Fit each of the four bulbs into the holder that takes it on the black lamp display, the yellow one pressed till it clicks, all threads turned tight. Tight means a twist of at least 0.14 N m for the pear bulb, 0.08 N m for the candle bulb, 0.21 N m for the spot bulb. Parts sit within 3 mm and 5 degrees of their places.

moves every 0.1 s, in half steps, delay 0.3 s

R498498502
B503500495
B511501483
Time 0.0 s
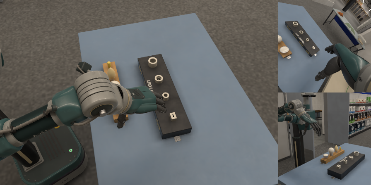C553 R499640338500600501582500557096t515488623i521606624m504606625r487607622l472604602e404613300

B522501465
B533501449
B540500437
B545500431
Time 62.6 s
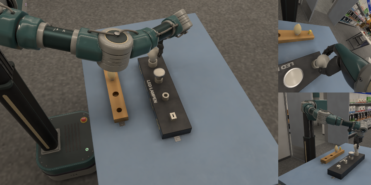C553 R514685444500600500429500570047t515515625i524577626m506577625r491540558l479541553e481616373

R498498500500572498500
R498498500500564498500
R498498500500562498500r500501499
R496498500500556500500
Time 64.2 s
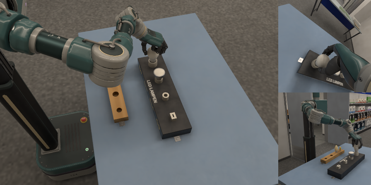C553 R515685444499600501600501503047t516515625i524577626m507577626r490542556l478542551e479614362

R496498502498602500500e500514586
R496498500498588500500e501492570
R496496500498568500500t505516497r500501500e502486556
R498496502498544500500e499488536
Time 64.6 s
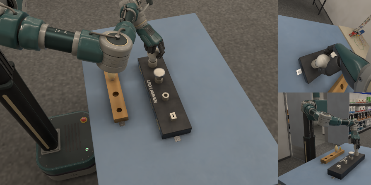C553 R515685444500600501578501438047t515515625i524577626m507577626r490542556l478542551e480622381

R498496502500524500500t509516498m499491498e501488520
R498494500500512500500
hold
R498494502t510517498
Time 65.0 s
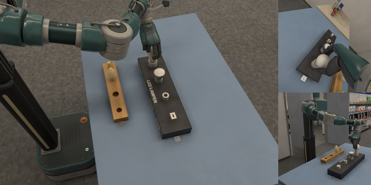C553 R514686444499600500530500405046t511515624i525576626m507576626r490543556l478542551e481620392

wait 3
R498494502t507511499i498494499m500495499
Rt502503500i500499500m500499500
Rt500499500i500501500m500501500
R498494502500500500500t500499500i500501500m500501500
R498490502500488500500t500498500i500502500m500502500
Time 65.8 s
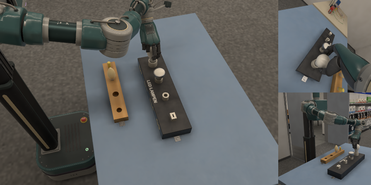C553 R514685444499600500526500403046t512515624i525576626m506576626r490543556l478542551e481619393

R498484502500470500500t500498500i500502500m500502500
R498472500500442500500t501494500i500507500m500507499r500499502l500499501e511464461
R496462500500416500500t502495500i499507499m500507499r500500504l501498505e513450439
R492454499500400500500r500499504l500499503e510444423
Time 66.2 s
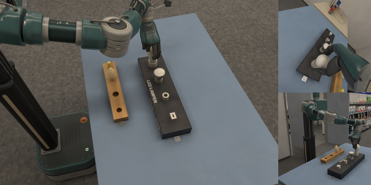C553 R514685444499600500526500404051t512513624i525579626m506578626r490543556l478542551e481619392

R484456497500396500500t502499500r500497504l501498505e503448412
R472468494500396500500t501500500r500497504l500499504e495452407
R461482491500396500500r500498504e485464399
R451492486500394502500r500500502e476472392
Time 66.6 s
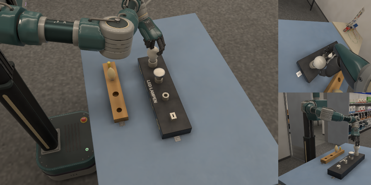C553 R514677444500600500575500433063t514507624i524586625m506586625r490542560l478540555e483610381

R449494484500394502500r500500502l501500501e468480393
R451498484502396500500e463478401
R453500484502398500500r500500502e462476411
R457502483502402500500r500501501
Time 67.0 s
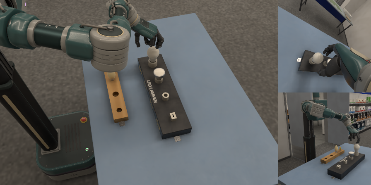C553 R507672442500600499600500504064t515507624i524586625m506586625r490540564l478539558e480601360

R459502483502408502500
R465504485502422502500e485444483
R475502490502436502500
R480504493500446500500
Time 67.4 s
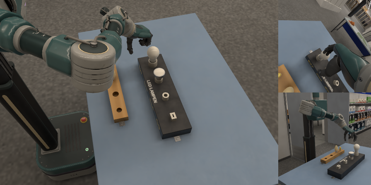C553 R498672438500600499571500570064t515507624i524586625m506586625r490540566l479539559e473596343

R480504493500450500500e496494494
R479504490500448500500i500499500e492540477
R475506488500442500500e488570469
R471508486500436500500
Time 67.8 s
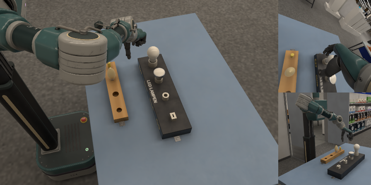C553 R492673435500600500528500596064t515507624i524586625m506586625r490540566l479539559e471586341

R467508486500428500500e496566496
R463510487500412500500e507554513
R457514485500400500500e518540531
R455514485500394500500e527526548
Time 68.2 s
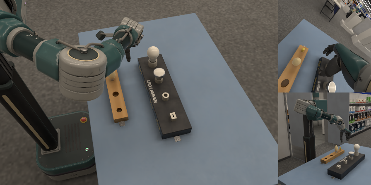C553 R487674433500600500488500599063t515507624i524586625m506586625r490540566l479539559e469596337

R455514485498394500500e530516556
R455516487498394500500e531512564
R457516487498402500500e527508562
R459518489498420500500e520506550
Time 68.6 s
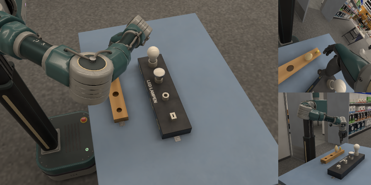C553 R479677429500600501428499569063t515507624i524586625m506586625r490540566l479539559e472604342

R467518491498444498500e513504535
R476514494498472500500
R486508497
R494504500500500500500
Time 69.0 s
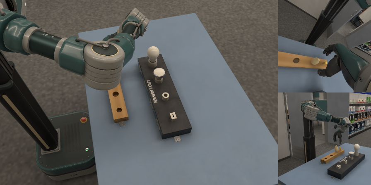C553 R470680427499600501400499508063t515507624i524586625m506586625r490540566l479539559e478606354

hold
R498500502
hold
hold
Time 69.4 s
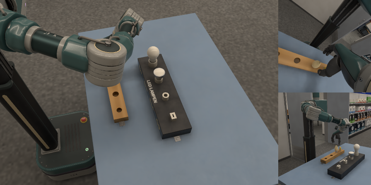C553 R467682426499600500400499496063t515507624i524586625m506586625r490540566l479539559e478607356

R498508502t500502500i500497500m500498500
R498522502t500505500i500494500m500495500
R498544500
R500558500t500505500i500494500m500495500
R500558502t500504500i500496500m500495500
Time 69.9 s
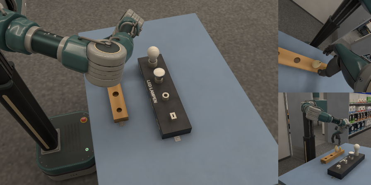C553 R467684426499600500400500496061t515508624i524584625m506585625r490540566l479539559e478608356

R498548502t500504500m500495500e501518514
R496530502t500504500e501510510
R498514502t500504500i500498500
R498506502t500501500i500499500
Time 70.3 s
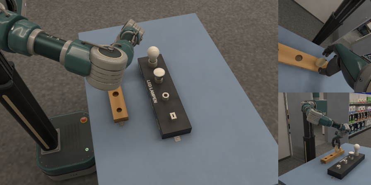C553 R467695426499600500400499496049t515514624i524577625m506579625r490540566l479539559e478614358

Rt500504499i500498500m500498499
Rt501500500i500501500m500499500
Rt500499500m500501500
Rt500501500i500498500m500498500
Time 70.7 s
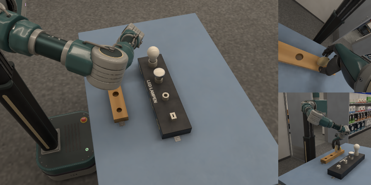C553 R467698426499600500400499496044t515517624i524576625m506576625r490540566l479539559e478615359

R498498500t500504500i500496500m500495500
Rm500495500
Rt500504500i500496500m500496500
Rt500503500i500496500m500496500
Rt500503500i500496500m500496500
Rt500503500i500496500m500496500
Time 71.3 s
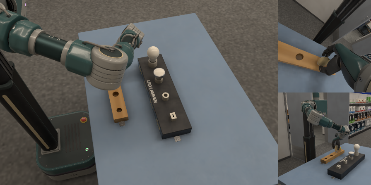C553 R467698426500600500400500496037t515520624i524573625m506573625r490540566l479539559e478615359

Rt500501500i500496500m500498500
Rt500499500i500496500m500501500
Rt500505499i500499500m500498499
Rt501513497i499497499m500495498r500500498l500500498
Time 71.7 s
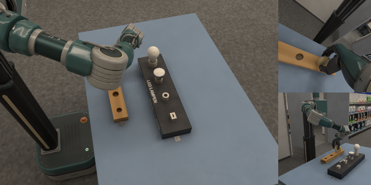C553 R467698426500600500400500496030t515523624i524568625m506568625r490540566l479539559e478615359

Rt501518496i499495499m500492498r500500497
R498498502t501513497m500494498l501500497
R498494502i499493498m500493498r500500497
R498484502t501512497r500500497l501500498
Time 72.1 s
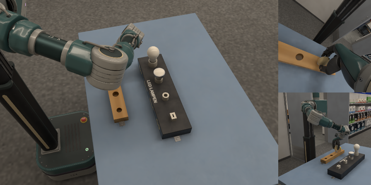C553 R467698426499600500400500496029t515523624i524567625m506568625r490540566l479539559e478615359

R502462498t501513497l500500498
R513444493t501514497m499493498r500500497l500500498
R548440477l500500498
R583450458r499500497l500501498e497468480
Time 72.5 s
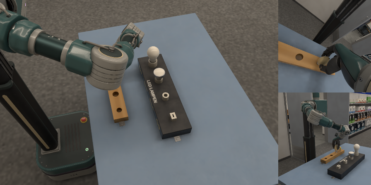C553 R467697426499600500400500496027t515525624i524567625m507567625r491540562l480539556e478615359

R606462448t501516496i499493498m500492497r499501498l500501498e499470486
R610474444t501518495i499492498m500491497e499480492
R610480444r500501499l500501499e504492506
R612482444498500498500r500501499l500501499e509494519
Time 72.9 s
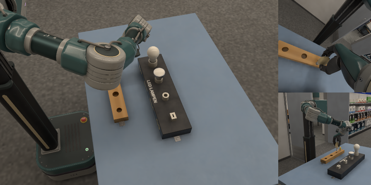C553 R477685421500600501400500496026t515525624i524567625m506567625r491540559l479540553e477608354

R612486444r500501499e512500529
R610490446e515502543
R598496451
R581502460r500501499
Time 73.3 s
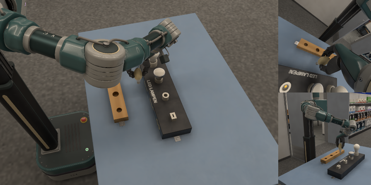C553 R498681410499600501400499496026t515526624i524567625m506567625r490541557l478541552e478605355

R550506474
R523506490
R506504496
hold
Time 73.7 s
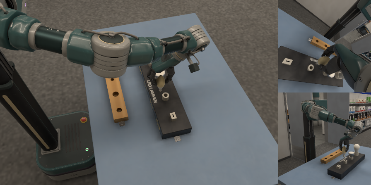C553 R522680397499600501400499497026t515526624i524567625m506567625r490542557l478541551e481607364

hold
hold
hold
hold
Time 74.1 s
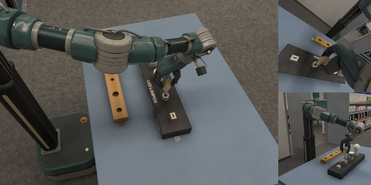C553 R526681396500600501400500496026t515526624i524567625m506567625r490542556l478541551e481608367

R498500504
hold
hold
R496498502
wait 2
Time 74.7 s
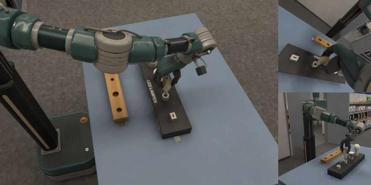C553 R526681396500600501400500496026t515526624i524567625m506567625r490542556l478541551e481608368

R498502502500500502500
R498508502500500504500
R498514502
R498518502500500502500
R496520500
R496518502
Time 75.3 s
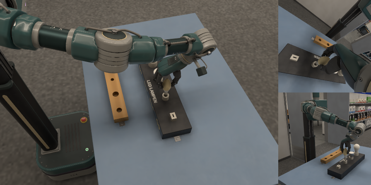C553 R526682396498600501400498496026t515526624i524567625m506567625r490542556l478541551e482609369

R498512502
R496506502
hold
R496506502
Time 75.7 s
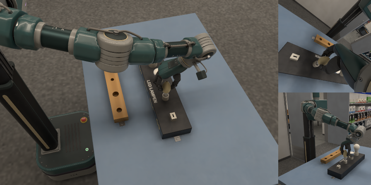C553 R526686396497600501400497496026t515526624i524567625m506567625r490542556l478541551e482612372

hold
hold
R496506502500524500500
R496506502500550498500
R496506502500580498500e486504443
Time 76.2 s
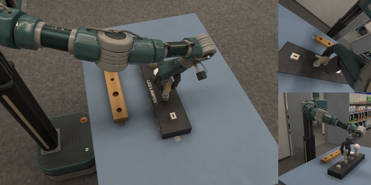C553 R526686396497600501400497496026t515526624i524567625m506566625r490542556l478541551e482613373

R496506502500600498500t500517496i498491498r500501500
R496506502498612498500e470496395
R496504502498614498500
R496502502498614498500
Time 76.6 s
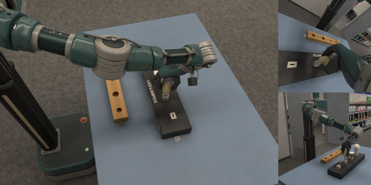C553 R526687396498600501404498528026t516526624i524567625m506566625r490542556l478541551e480613366

R496502502500616498500e444484394
R498502500500616498500
R496500500502612498500
R496500500502592498500e464470449
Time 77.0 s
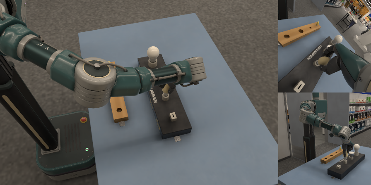C553 R526686396500600499463501593026t515525624i523566625m506566625r490543556l478541551e472611344

R496502502502570498500
R498502502500560500500e495458490
R496502502500556500500
R496502502500550500500
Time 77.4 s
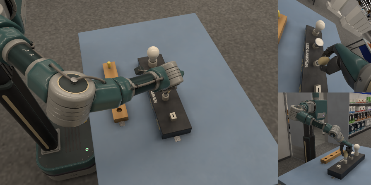C553 R526686396500600500527500596026t514525624i523566625m506566625r490543556l478541551e462605328

R496502502500544500500e504472504
R494502502500542500500
R494502502500542500500
R496502502498544500500t503518495i499493498
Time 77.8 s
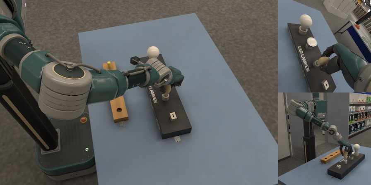C553 R527687396500600500566500575026t514525624i523566625m506566625r490543556l478541551e461596327

R494502502498554500500
R496502500498570500500
R496502500500582500500
R496502502500594500500e529526536
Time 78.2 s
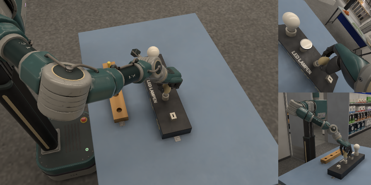C553 R527687396500600500586500551026t514525624i523566625m506566625r490543556l478541551e461596327

R496502502498606500500
R496500502498612500500
R496500502498614500500e549526576
R496500502498614500500
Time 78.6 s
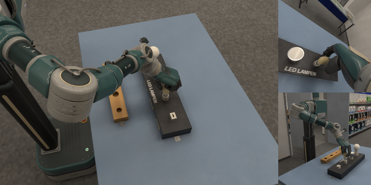C553 R527687395500600501600500492026t515526624i524567625m506566625r490543556l478541551e463602329

R496500502498614500500e540530583
R496500502498614500500
R496500502498610502500e526532578
R496500502500588502500
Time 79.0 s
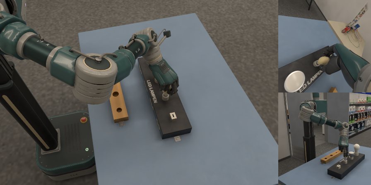C553 R526687396500600501571500429026t515525624i524567625m506566625r490543556l478541551e473608344

R496500502500560500500
R496500502500530500500
hold
hold
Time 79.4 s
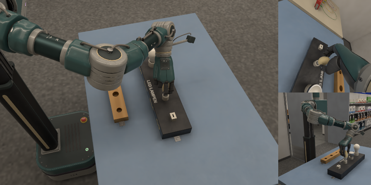C553 R526687396500600500499500400026t515526624i524567625m506566625r490543556l478541551e478614358

Rt501514496i499493498m500493497
R496498502t500505499i500497499m500497499
Rt500499500i500501500m500501500
R496498502500496500500t500499500
R498500502500478500500t500499500i500502500m500502500
R498500502500452500500t500498500i500502500m500502500e496482476
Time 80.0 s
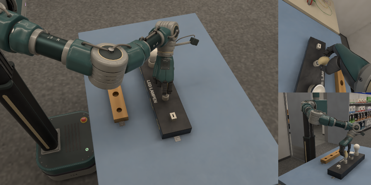C553 R526687396500600500490500400026t515525624i524567625m506566625r490543556l478541551e478615360

R500498500500422500500t500495500i500505500m500506500r500500501l500500501
R500496500500400500500t500496500r500498503l500500503
R498498500500390500500t500498500r500497504l500499503e471472426
R498498500500388500500m501501500r500497504l501498505
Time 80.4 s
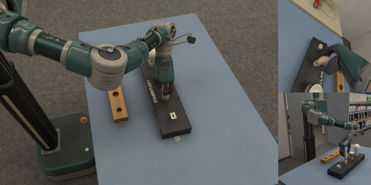C553 R526687396500600500507500400031t515523624i524570625m506569625r490543556l478541551e478613357

R498498502500388500500r500499506l500499503e460472423
R498498502502388500500l500500503
R498498504502388500500l500500502e449476426
R498498502502392498500r500500502
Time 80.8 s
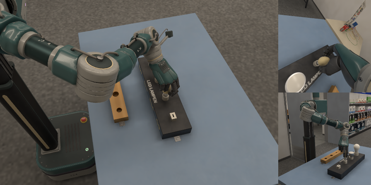C553 R526687395499600500574500433039t515520624i524574625m506574625r490540560l478540555e472608343

R498498504502404498500e469476462
R498500502502416500500l500500501e485466481
R498498502502426500500
R500498502502440500500
